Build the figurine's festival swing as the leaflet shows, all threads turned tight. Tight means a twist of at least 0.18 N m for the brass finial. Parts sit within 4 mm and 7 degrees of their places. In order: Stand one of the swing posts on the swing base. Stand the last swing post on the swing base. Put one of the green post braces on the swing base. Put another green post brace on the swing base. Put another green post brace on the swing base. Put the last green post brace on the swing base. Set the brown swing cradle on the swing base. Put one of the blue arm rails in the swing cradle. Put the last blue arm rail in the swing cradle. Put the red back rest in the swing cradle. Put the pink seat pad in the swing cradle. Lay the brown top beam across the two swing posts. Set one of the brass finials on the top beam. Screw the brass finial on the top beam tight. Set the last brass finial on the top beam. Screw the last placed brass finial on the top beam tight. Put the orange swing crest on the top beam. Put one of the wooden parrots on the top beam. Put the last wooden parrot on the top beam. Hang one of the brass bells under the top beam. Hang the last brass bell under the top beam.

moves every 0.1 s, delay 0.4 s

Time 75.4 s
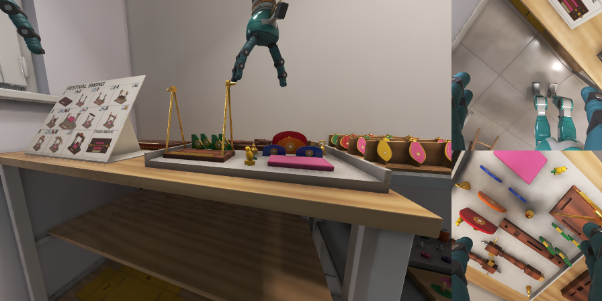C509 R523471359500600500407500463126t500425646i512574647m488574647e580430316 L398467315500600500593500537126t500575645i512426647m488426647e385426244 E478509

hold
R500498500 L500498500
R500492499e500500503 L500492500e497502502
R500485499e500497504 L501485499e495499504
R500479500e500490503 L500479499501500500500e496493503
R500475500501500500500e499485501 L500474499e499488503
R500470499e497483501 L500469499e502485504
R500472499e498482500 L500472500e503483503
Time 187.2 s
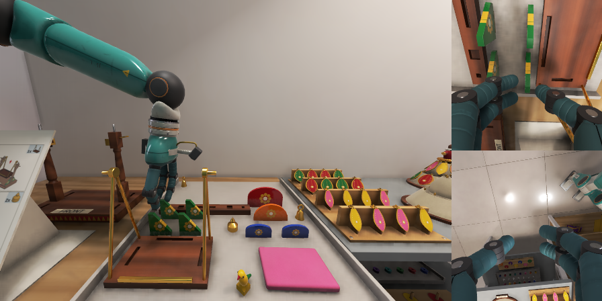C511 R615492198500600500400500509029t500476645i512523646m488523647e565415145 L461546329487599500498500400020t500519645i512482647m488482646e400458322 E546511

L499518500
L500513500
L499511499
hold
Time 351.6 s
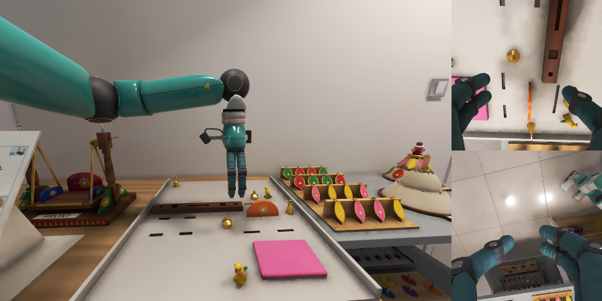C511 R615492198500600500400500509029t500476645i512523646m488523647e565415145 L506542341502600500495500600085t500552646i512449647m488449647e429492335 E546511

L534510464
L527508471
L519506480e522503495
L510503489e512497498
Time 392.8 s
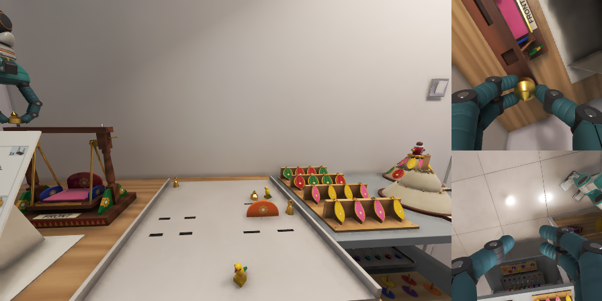C511 R615492198500600500400500509029t500476645i512523646m488523647e565415144 L353501356500600501455500411017t500517645i512483646m488484646e382434286 E546511

L500502500
L500504500
L500504500
L500500500
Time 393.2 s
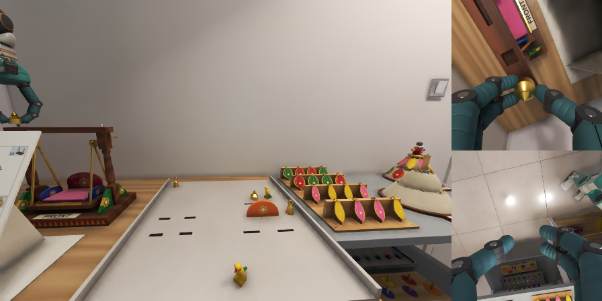C511 R615492198500600500400500509029t500476645i512523646m488523647e565415144 L353501356500600500455500411017t500517645i512483646m488484646e382434287 E546511

Lt500486494i500512495m500507497
hold
hold
hold
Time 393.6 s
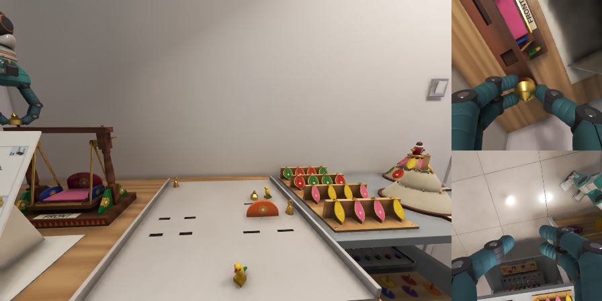C511 R615492198500600500400500509029t500476645i512523646m488523647e565415145 L353502356500600500455500411017t500517645i512483646m488484646e381434287 E546511

hold
L500496500
L500491500
L500485500
L500482500
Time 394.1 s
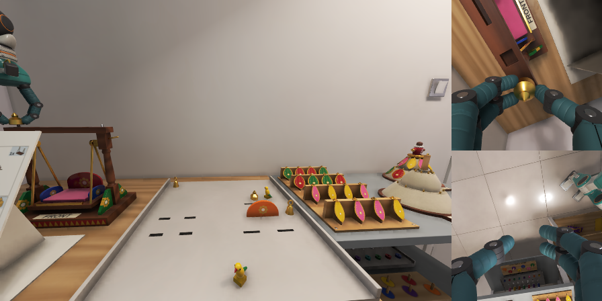C511 R615492198500600500400500509029t500476645i512523646m488523647e565415145 L353501356500600500455500411017t500517645i512483646m488484646e382434287 E546511

L500481500501501500500
L500483500
L500489500
hold
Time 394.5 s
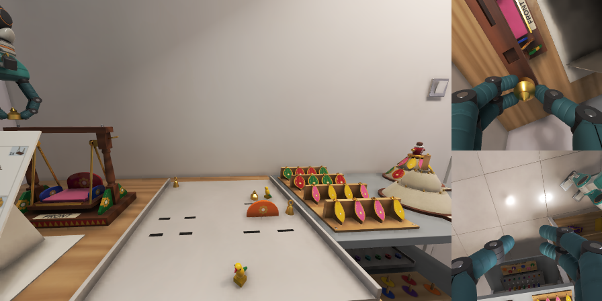C511 R615492198500600500400500509029t500476645i512523646m488523647e565415144 L353497356500600500455500411017t500517645i512482646m488484646e382434287 E546511

hold
hold
L500507501
L500514500
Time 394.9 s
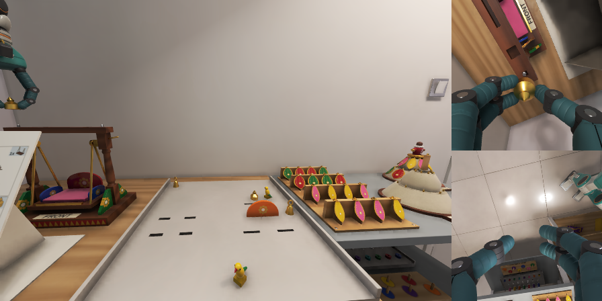C511 R615492198500600500400500509029t500476645i512523646m488523647e565415145 L353491356500600501454500411017t500517645i512482646m488484646e383432286 E546511

L500518500
L500517500
L500515500
L500511500
L500506500
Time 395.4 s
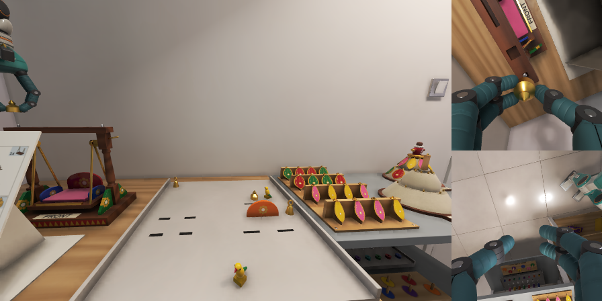C511 R615492198500600500400500509029t500476645i512523646m488523647e565415145 L353494356500600500454500411017t500517645i512482646m488484646e383433287 E546511

hold
hold
hold
L500500500
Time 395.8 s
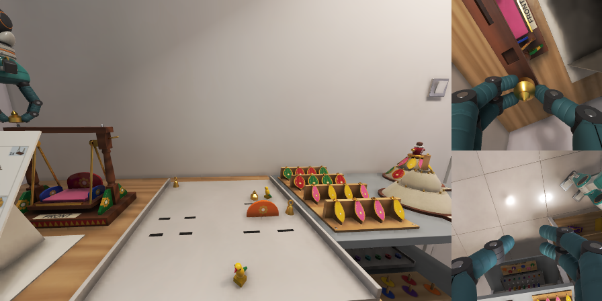C511 R615492198500600500400500509029t500476645i512523646m488523647e565415144 L353501356500600501454500411017t500517645i512482646m488484646e382434287 E546511

L500501500
L500503500
L500504500
L500504500
L500503500
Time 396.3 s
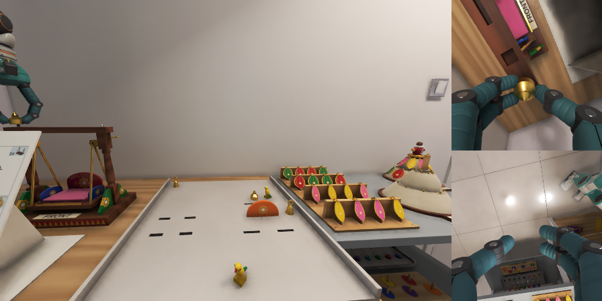C511 R615492198500600500400500509029t500476645i512523646m488523647e565415144 L353501356500600501454500411017t500517645i512482646m488484646e382434287 E546511

L500500500
hold
L500500500
hold
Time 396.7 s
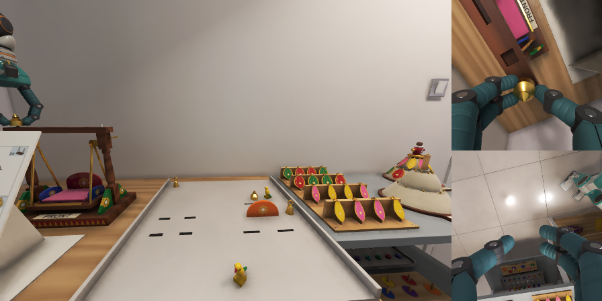C511 R615492198500600500400500509029t500476645i512523646m488523647e565415145 L353502356500600501454501411016t500516645i512482646m488483646e382434287 E546511

hold
hold
L500500500499523499500t500484493i500515494m500510497
L499500500499546499500t500482492i500517494m500512497
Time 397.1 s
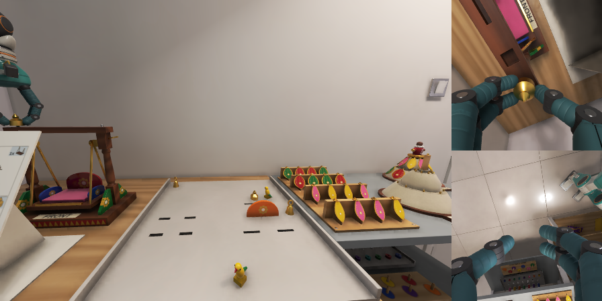C511 R615492198500600500400500509029t500476645i512523646m488523647e565415144 L353502356500600501454500411017t500516645i512482646m488483646e382434287 E546511

L499500500500556500500t500481491i500518493m500512496
L499500500500557500500e492509497
L500500501500558500500
L500500501500558500500
L500500501500558500500
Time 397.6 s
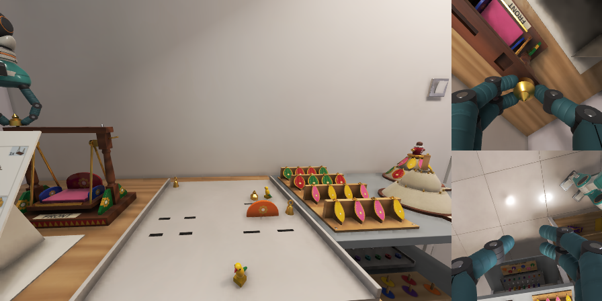C511 R615492198500600500400500509029t500476645i512523646m488523647e565415144 L353502356501600500428500430016t500516645i512482646m488484646e381435287 E546511

L501500501500558500500e494509498
L501500501500557500500
L500500500500557500500
L500501500500557501500
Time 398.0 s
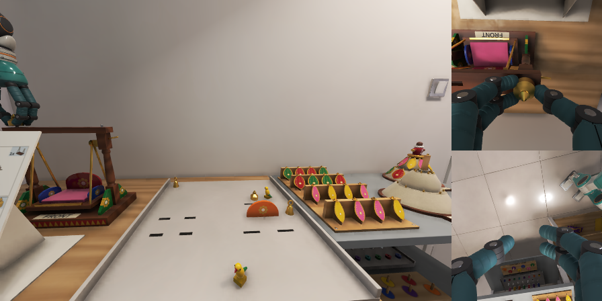C511 R615492198500600500400500509029t500476645i512523646m488523647e565415144 L353502356501600500400501508016t500516645i512483646m488484646e378439286 E546511

L501501500500558500500e495508498
L501500500500558500500
L501501500500558500500
L501501500500557500500
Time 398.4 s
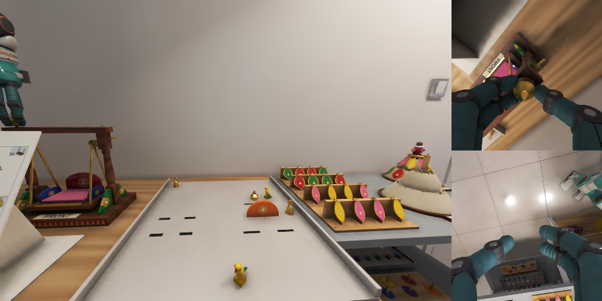C511 R615492198500600500400500509029t500476645i512523646m488523647e565415144 L353502357501600500439501579016t500516645i512483646m488484646e376442286 E546511

L501500500500557500500e496508498
L500500499500558500500
L500501499500558499500
L500500499500557499500
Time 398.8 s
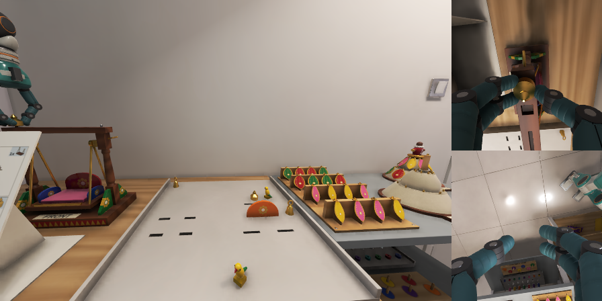C511 R615492198500600500400500509029t500476645i512523646m488523647e565415144 L354502357500600500520500598016t500516645i512483646m488484646e374444285 E546511

L500500499500557500500e496508498
L500501499500558500500
L500501499500554499500
L500500500500534500500
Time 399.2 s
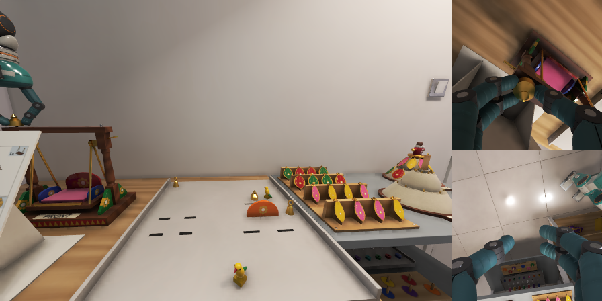C511 R615492198500600500400500509029t500476645i512523646m488523647e565415144 L354502356500600500586500550016t500516645i512483646m488484646e373447284 E546511

L500500500500513500500
hold
hold
hold
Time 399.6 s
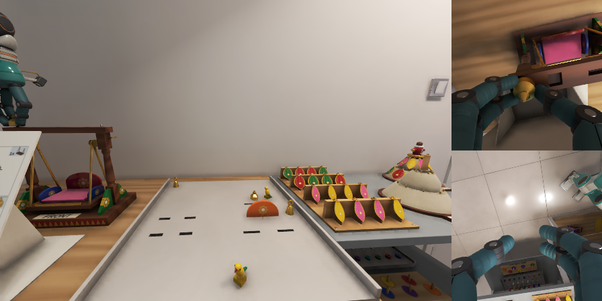C511 R615492198500600500400500509029t500476645i512523646m488523647e565415145 L354502356500600500596500471016t500516645i512483646m488484646e372450283 E546511

L500499500
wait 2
L500500500t500486494i500513496m500509497
L500500500500496500500t500495498i500504499m500503499
L500499501500476500500t500501500i500499500m500499500
L500497501500454500500t500502500i500498500m500498500e502497501
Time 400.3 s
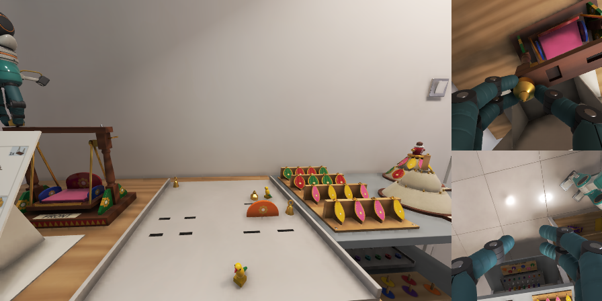C511 R615492198500600500400500509029t500476645i512523646m488523647e565415144 L354502356500600500592500460016t500516645i512483646m488484646e372450283 E546511

L500497501500443500500t500503500i500497500m500497500
L500499501500441500500t500503500i500496500m500496500
L499500501500440500500e502495502
L499500501500440500500i500499500m500498500
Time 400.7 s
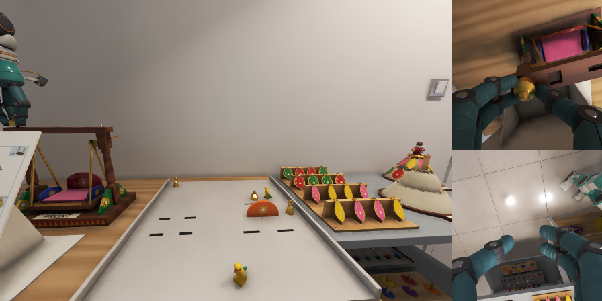C511 R615492198500600500400500509029t500476645i512523646m488523647e565415144 L354502356500600500599500483019t500518645i512481646m488482646e372449284 E546511

L499500501500440500500t500502500m500499500
L500500500500441500500m500499500
L500500500500441500500t500502500i500499500e503495501
L499500500500440500500m500499500
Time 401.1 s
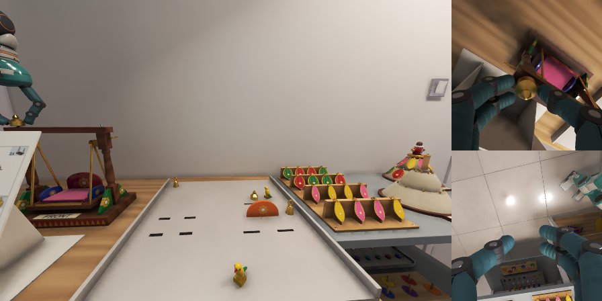C511 R614492198500600500400500509029t500476645i512523646m488523647e565415144 L354501357500600500577500564026t500521645i512477646m488479646e373447284 E546511

L498500500499440500500t500501500m500499500
L499499500500441500500e504494502
L500500500500441500500
L499500499500440500500
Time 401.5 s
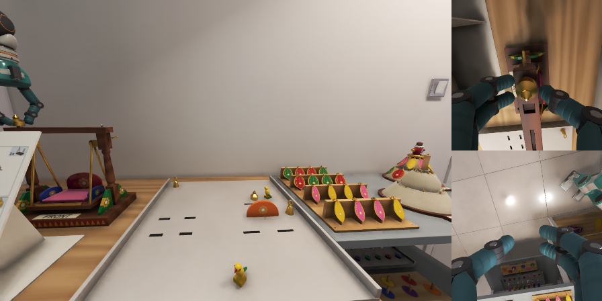C511 R615492198500600500400500509029t500476645i512523646m488523647e565415145 L354501357500600500500500600029t500523645i512477646m488478646e375444285 E546511

L499500499500440500500e504493501
L500500499500441500500
L500500499500441500500
L500500499500440500500t500497500i500504500m500504500e505493502
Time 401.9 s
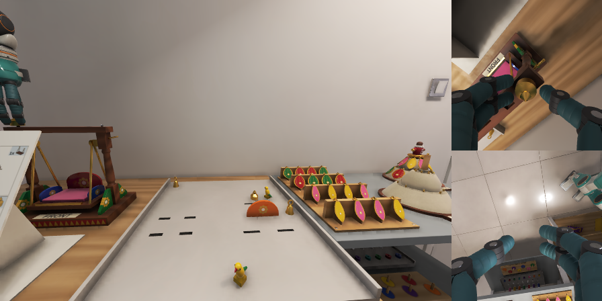C511 R615492198500600500400500509029t500476645i512523646m488523647e565415145 L353501357500600500423501564030t500524645i512477646m488477646e377441286 E546511

L501501499500440500500t500496500
L501502499500445500500t500496500i500504500m500504500
L500502499500465500500t500496500i500504500m500504500
L499501500500490500500t500496500i500504500m500501500
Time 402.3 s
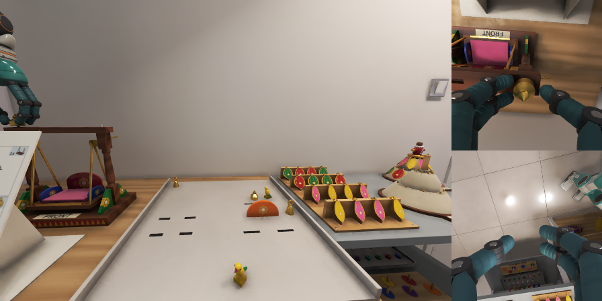C511 R615492198500600500400500509029t500476645i512523646m488523647e565415144 L353502356500600500402500482030t500524645i512477646m488477646e379438286 E546511

L499500500500522500500t500499500i500501500m500501500e495506499
L499501500500547500500t500493497i500505498m500506498
L499501501500558500500t500486494i500511496m500512496
L500500501500560500500t500482492i500514494m500514494
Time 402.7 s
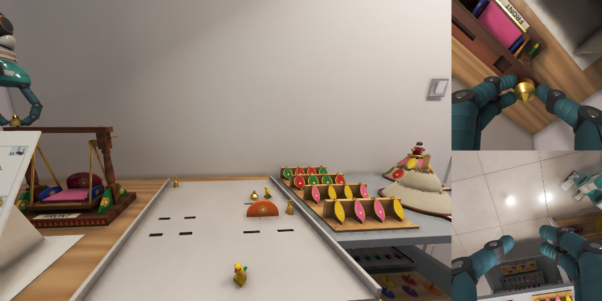C511 R615492198500600500400500509029t500476645i512523646m488523647e565415144 L353502356500600500432500427021t500519645i512481646m488481647e381435287 E546511

L501500501500561500500t500482492i500515494m500514494e493509499
L500500501500561500500m500514495
L500500501500560500500t500482492i500515495m500515495
L501500501500560500500
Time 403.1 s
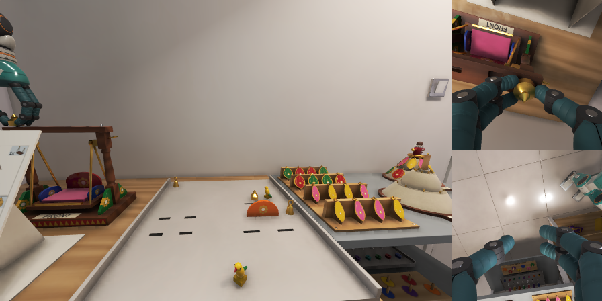C511 R615492198500600500400500509029t500476645i512523646m488523647e565415144 L353502356500600500401500485017t500517644i512483646m488483646e379437286 E546511

L501500500500560500500e494509498
L501500500500560500500
L501500500500560500500
L501500500500561500500
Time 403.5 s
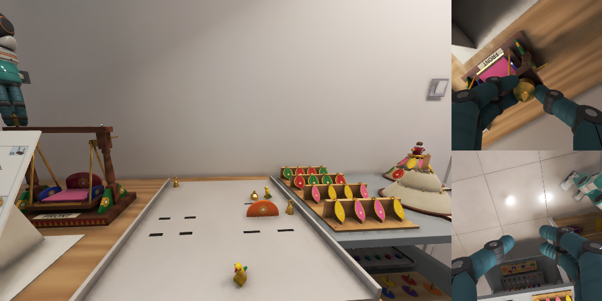C511 R615492198500600500400500509029t500476645i512523646m488523647e565415144 L353502357501600500426500567016t500517644i512483646m488484646e377441286 E546511

L501500500501561500500e495508497
L500501499501560500500
L500501499500560500500
L500500499500560500500
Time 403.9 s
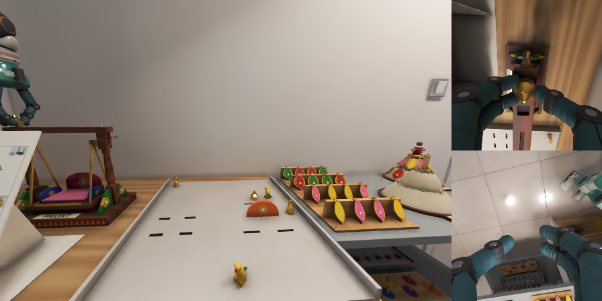C511 R615492198500600500400500509029t500476645i512523646m488523647e565415144 L354502357500600499505501600016t500517644i512484646m488484646e375444285 E546511

L501501500500560500500e496508498
L501501499500560500500
L500501499500561500500
L499501499500557499500
